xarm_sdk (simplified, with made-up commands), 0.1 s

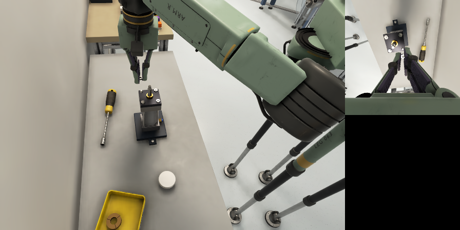R 678 90 215, 1 0 -100, 99 16 0, 6. Base. Camera 575 513 584, 1 -63 -78, -99 -11 8
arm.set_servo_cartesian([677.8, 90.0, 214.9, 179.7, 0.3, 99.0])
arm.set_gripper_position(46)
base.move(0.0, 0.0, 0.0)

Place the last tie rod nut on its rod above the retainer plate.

arm.set_servo_cartesian([676.9, 91.0, 188.4, 179.8, 0.3, 101.9])
arm.set_gripper_position(31)
base.move(-0.1, 0.0, 0.0)
